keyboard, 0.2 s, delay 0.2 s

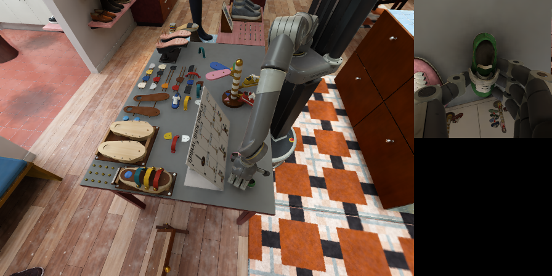R 154 814 304, 0 100 0, -49 0 -87, 38, tips 0 -31 175, 30 28 178, 0 31 178, -30 29 178. Base. Camera 858, -1 84 55, 100 1 0

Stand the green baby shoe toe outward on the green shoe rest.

> a1 r31 w44 e4 x16 thumb 0 1 1
